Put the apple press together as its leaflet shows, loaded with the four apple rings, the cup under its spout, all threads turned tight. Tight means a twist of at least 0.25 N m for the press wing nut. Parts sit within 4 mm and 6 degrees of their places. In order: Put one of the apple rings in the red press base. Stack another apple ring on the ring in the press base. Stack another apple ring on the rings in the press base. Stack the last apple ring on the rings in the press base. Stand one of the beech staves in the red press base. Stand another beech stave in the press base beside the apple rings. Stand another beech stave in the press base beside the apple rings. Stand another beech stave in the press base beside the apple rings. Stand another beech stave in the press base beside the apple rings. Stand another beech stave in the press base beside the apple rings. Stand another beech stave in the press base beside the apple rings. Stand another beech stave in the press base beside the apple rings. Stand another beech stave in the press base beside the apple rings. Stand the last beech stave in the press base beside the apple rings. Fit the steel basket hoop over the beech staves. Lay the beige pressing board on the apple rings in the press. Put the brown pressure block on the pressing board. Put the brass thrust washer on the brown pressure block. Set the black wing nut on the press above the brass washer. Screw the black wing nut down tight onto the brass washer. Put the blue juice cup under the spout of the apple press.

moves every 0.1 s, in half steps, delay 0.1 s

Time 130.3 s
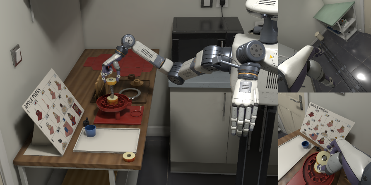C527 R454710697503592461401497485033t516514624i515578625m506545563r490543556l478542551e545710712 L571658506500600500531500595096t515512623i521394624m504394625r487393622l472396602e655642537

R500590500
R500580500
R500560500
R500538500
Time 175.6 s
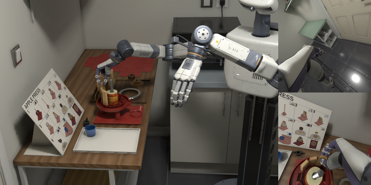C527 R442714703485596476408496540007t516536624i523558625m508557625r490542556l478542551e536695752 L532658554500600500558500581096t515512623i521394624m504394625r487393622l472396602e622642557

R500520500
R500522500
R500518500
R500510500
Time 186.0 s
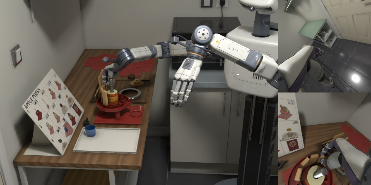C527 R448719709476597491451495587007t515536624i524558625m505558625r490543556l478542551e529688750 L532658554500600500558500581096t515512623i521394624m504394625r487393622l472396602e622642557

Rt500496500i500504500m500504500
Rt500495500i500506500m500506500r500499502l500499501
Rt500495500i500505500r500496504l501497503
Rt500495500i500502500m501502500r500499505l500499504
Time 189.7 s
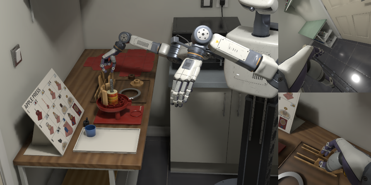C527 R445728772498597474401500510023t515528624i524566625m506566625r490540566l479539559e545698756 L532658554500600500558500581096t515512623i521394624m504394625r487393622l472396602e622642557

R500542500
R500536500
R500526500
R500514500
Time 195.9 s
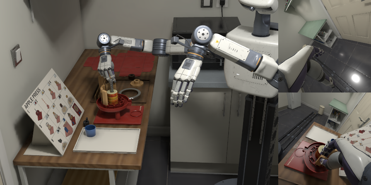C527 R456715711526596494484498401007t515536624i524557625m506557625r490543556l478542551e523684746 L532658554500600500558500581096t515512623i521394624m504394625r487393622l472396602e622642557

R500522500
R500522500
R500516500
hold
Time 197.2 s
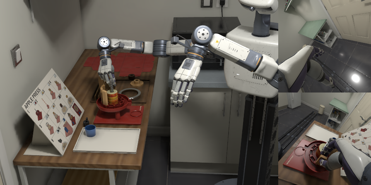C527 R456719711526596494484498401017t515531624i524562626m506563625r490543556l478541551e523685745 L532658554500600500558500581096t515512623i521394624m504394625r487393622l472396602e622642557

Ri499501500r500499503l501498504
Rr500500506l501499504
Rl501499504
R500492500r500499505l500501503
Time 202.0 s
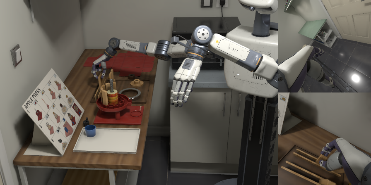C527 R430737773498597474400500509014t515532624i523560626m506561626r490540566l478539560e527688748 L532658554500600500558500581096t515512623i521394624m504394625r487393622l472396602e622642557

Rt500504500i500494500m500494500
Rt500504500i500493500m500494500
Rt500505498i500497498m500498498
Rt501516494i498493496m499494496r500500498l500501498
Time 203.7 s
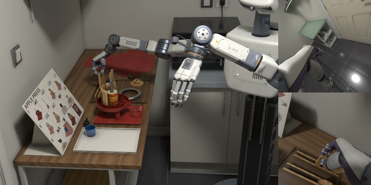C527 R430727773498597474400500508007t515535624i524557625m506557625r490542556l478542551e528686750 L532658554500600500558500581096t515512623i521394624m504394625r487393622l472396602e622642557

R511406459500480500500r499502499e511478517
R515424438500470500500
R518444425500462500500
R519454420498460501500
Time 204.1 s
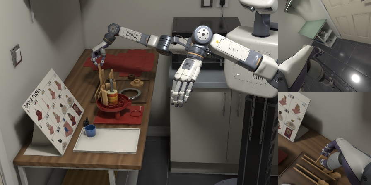C527 R433711762502597475401500490007t515535624i524557625m506557625r490543556l478542551e530683752 L532658554500600500558500581096t515512623i521394624m504394625r487393622l472396602e622642557

R521460419497458500500
R519458417497458500500
R519458417498458501500
R519460417498458501500
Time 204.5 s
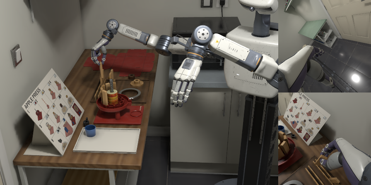C527 R437703747508597476407499463007t515535624i524557625m506557625r490543556l478542551e529683751 L532658554500600500558500581096t515512623i521394624m504394625r487393622l472396602e622642557

R519458417498458501500
R518456415499458498500
R519460417499460498500e484478489
R521460419497460500500
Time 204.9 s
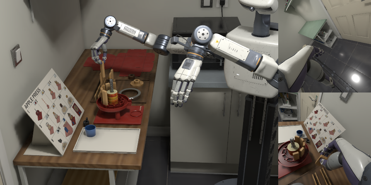C527 R441695730515597479421499439007t515535624i524557625m506557625r490543556l478542551e525680749 L532658554500600500558500581096t515512623i521394624m504394625r487393622l472396602e622642557

R521460419498460501500
R519456417498458501500
R521458419500460500500
R521458419499460498500
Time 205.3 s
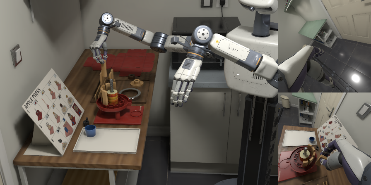C527 R445686714520597483441498419007t515535624i524557625m506557625r490543556l478542551e520675746 L532658554500600500558500581096t515512623i521394624m504394625r487393622l472396602e622642557

R521460419499460498500
R521462416498458501500
R519468417498460501500
R521480419498462501500
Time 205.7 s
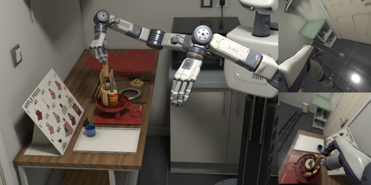C527 R449679698523597489465498406007t515535624i524557625m506557625r490543556l478542551e515668741 L532658554500600500558500581096t515512623i521394624m504394625r487393622l472396602e622642557

R518500425499464498500
R515532438499468498500
R511564451497476500500
R507592470498486501500
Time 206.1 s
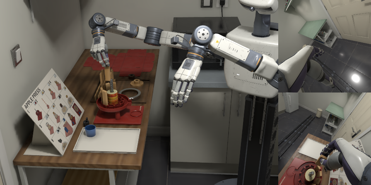C527 R452684686525597494486497401007t515535624i524557625m506557625r490543556l478542551e512665738 L532658554500600500558500581096t515512623i521394624m504394625r487393622l472396602e622642557

R503608488
R502610499500498500500
R501602502
R500580500
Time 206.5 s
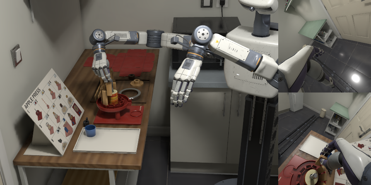C527 R453704684526597495489497401007t515535624i524557625m506557625r490543556l478542551e514669740 L532658554500600500558500581096t515512623i521394624m504394625r487393622l472396602e622642557

R500558500
R498534501
R498516501
hold
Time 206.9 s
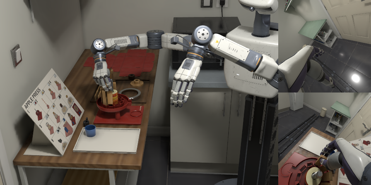C527 R453713684525597494489497401007t515535624i524557625m506557625r490543556l478542551e515670740 L532658554500600500558500581096t515512623i521394624m504394625r487393622l472396602e622642557

hold
hold
R503502500500502500500
R504506502502504499500
R504510502
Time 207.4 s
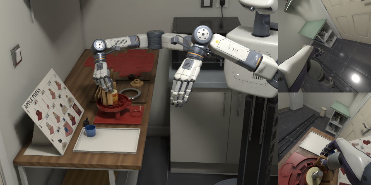C527 R453713684525597494488497401007t515535624i524557625m506557625r490543556l478542551e515670741 L532658554500600500558500581096t515512623i521394624m504394625r487393622l472396602e622642557

R501512502
R500514500
R499516498
R499520498
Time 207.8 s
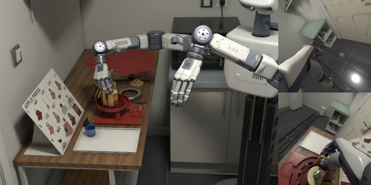C527 R453716684526597495487498401007t515535624i524557625m506557625r490543556l478542551e516671741 L532658554500600500558500581096t515512623i521394624m504394625r487393622l472396602e622642557

R500522500t503523491i497486494
R500516500
hold
hold
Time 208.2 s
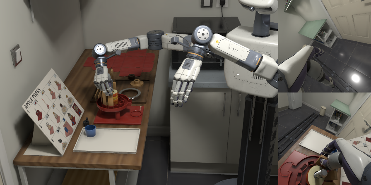C527 R453719684526596495487498401007t515535624i523557625m506557625r490543556l478542551e515671741 L532658554500600500558500581096t515512623i521394624m504394625r487393622l472396602e622642557

hold
Rt501512496i499493497m500494497
Rt500501500i500499500m500499500
Rt500498500i500502500m500502500
Rt500496500i500504500m500504500
Rt500495500i500507500m500506500r500499502l500499501
Rm500506500r501496504l501497503
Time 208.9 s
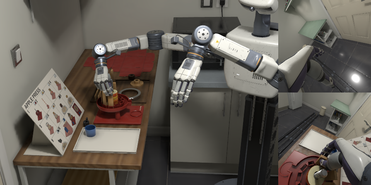C527 R453719684526597495487498401013t515532624i523559625m506559625r490543556l478542551e515671741 L532658554500600500558500581096t515512623i521394624m504394625r487393622l472396602e622642557

Rt500499500m500503500r500499505l500499504
Ri501501500r500499503l500499503
Rr500501505l501499506
hold
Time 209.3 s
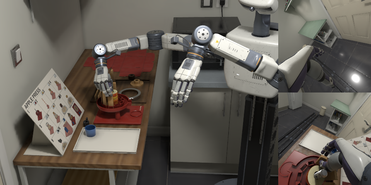C527 R453719684526597495487498401020t515530624i524564626m506564625r490541560l478540555e515671741 L532658554500600500558500581096t515512623i521394624m504394625r487393622l472396602e622642557

R500492500
R500478500r500500502
R500454500
R500432500r500499501
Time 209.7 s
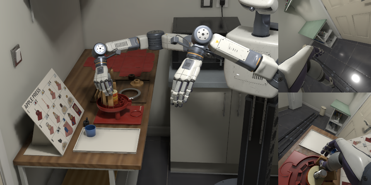C527 R453717684526596495487498401020t515530624i524564626m506564625r490541565l479539559e516671741 L532658554500600500558500581096t515512623i521394624m504394625r487393622l472396602e622642557

R500418500r500499501
R500418500
R500430500
R500448500
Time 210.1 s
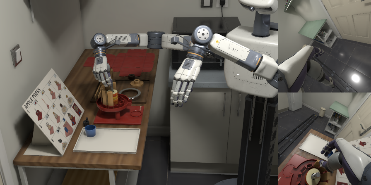C527 R453701684525597495487498401020t515530624i524564626m506564625r490540566l479539559e515669740 L532658554500600500558500581096t515512623i521394624m504394625r487393622l472396602e622642557

R500470500
R500486500
hold
hold
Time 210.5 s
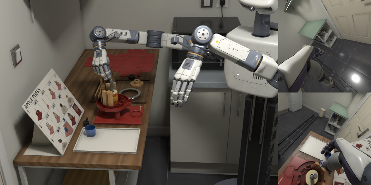C527 R453696684526597495487498401020t515530624i524564626m506564625r490540566l479539559e514668739 L532658554500600500558500581096t515512623i521394624m504394625r487393622l472396602e622642557

hold
B496498500
B486492500
B472483499
B461477499
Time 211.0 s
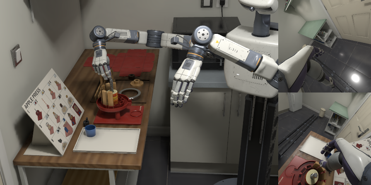C527 R454696687526597495487499401020t515530624i524564626m506564625r490540566l479539559e514668746 L532659556500600501558499581096t515512623i521394624m504394625r487393622l472396602e622642563

B458476499
B464480499
B477487499
hold
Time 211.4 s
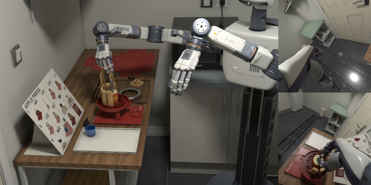C527 R456696709526596494487497401020t515530624i524564626m506564625r490540566l479539559e517669763 L534657579500600499559501581096t515512623i521394624m504394625r487393622l472396602e624642580

hold
hold
hold
R502500509
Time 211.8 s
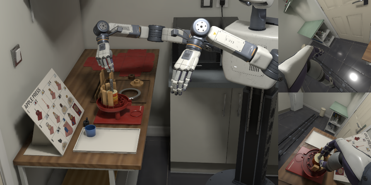C527 R455696706526597495487498401019t515530624i524564626m506564625r490540566l479539559e517668762 L534659576500600501559499581096t515512623i521394624m504394625r487393622l472396602e624642580

hold
hold
hold
hold
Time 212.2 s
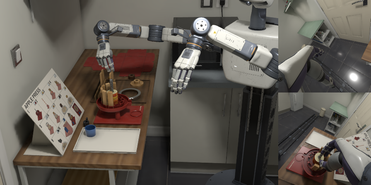C527 R456696708526596495487498401019t515530624i524564626m506564625r490540566l479539559e517669763 L534658577500600500559500581096t515512623i521394624m504394625r487393622l472396602e624642580

hold
hold
R499500508500504500500t500498500i500501500m500502500
R498502517499510498500
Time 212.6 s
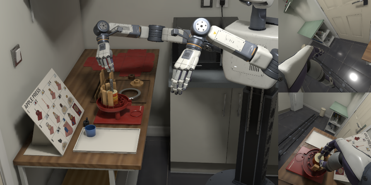C527 R456696708526597495487498401020t515530624i524564626m506564625r490540566l479539559e517669763 L534658577500600500559500581096t515512623i521394624m504394625r487393622l472396602e624642580

R495510536498522497500
R493520553498530497500i500501500
R493526566496538498500
R492528572496540498500
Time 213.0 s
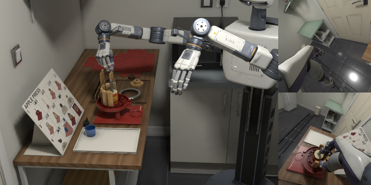C527 R455698715526596489472497404023t515528624i524565626m506566625r490540566l479539559e522676767 L534658577500600500559500581096t515512623i521394624m504394625r487393622l472396602e624642580

R491530573496542495500
R491528570496540495500
R492530572496542495500e541534527
R493530573498542497500
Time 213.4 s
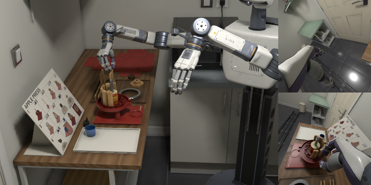C527 R453704729524595479446495416023t515528624i524566626m506566625r490540566l479539559e529685772 L534658577500600500559500581096t515512623i521394624m504394625r487393622l472396602e624642580

R493530573498542497500
R492528572495540496500
R492530572495542496500
R492530572496542495500
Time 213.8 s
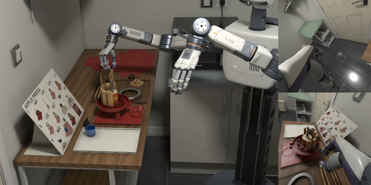C527 R451709743519593470425495434023t515528624i524566626m506566625r490540566l479539559e537691776 L534658577500600500559500581096t515512623i521394624m504394625r487393622l472396602e624642580

R494530570498542497500
R494528570498540497500
R494530570498540497500e531512514
R492530572496542495500
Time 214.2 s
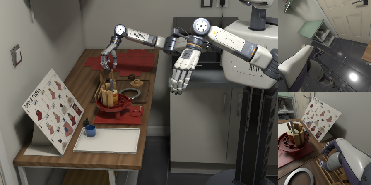C527 R450715757512592463409496458023t515528624i524566626m506566625r490540566l479539559e543695778 L534658577500600500559500581096t515512623i521394624m504394625r487393622l472396602e624642580

R493530569496542495500
R493528569498542497500
R494530570498542497500
R494528568496540498500
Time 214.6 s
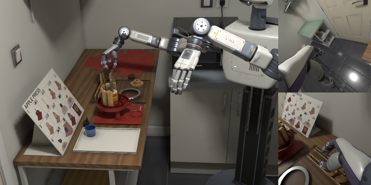C527 R448721770504591459401498486023t515528624i524566626m506566625r490540566l479539559e548697780 L534658577500600500559500581096t515512623i521394624m504394625r487393622l472396602e624642580

R495526562496536498500
R495522552498532497500
R497518538499522498500
R498516524499514498500
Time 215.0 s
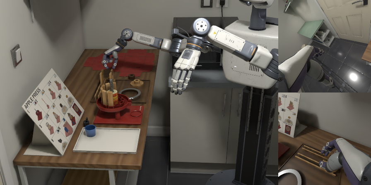C527 R446725782496590456400500509023t515528624i524566626m506566625r490540566l479539559e550699780 L534658577500600500559500581096t515512623i521394624m504394625r487393622l472396602e624642580

hold
hold
hold
hold
R500500500
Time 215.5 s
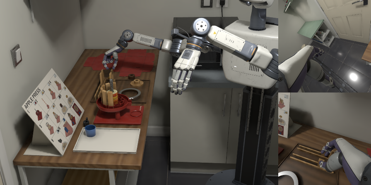C527 R446727784494590456401500513023t515528624i524566626m506566625r490540566l479539559e550699780 L534658577500600500559500581096t515512623i521394624m504394625r487393622l472396602e624642580

R497498500
R489496499
R485496497
R485500497502498499500
R492504499
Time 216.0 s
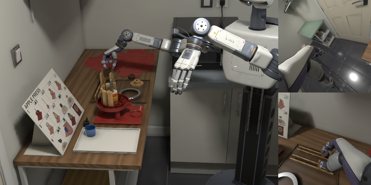C527 R444726784494590456401500513023t515528624i524566626m506566625r490540566l479539559e548698780 L534658577500600500559500581096t515512623i521394624m504394625r487393622l472396602e624642580

hold
hold
hold
R497514500
R494526499
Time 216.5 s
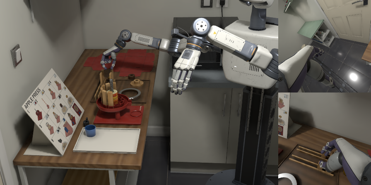C527 R444727783495590457401500512023t515528624i524566626m506566625r490540566l479539559e547698779 L534658577500600500559500581096t515512623i521394624m504394625r487393622l472396602e624642580

R496540501
R497542500
R500538500
R500526500
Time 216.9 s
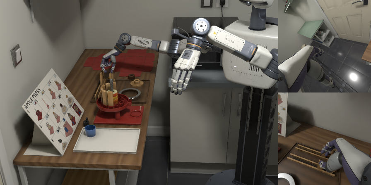C527 R443734783495590457401501512023t515528624i524566626m506566625r490540566l479539559e547700778 L534658577500600500559500581096t515512623i521394624m504394625r487393622l472396602e624642580

R500514500
hold
hold
Rt500504500i500494500m500495500
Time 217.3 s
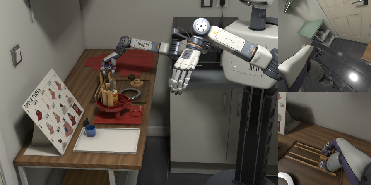C527 R443737783495590457401500512023t515528624i524566626m506566625r490540566l479539559e547701777 L534658577500600500559500581096t515512623i521394624m504394625r487393622l472396602e624642580

hold
Rt500504500i500494500m500495500
Rt500499500i500494500m500495500
Ri500494500m500495500
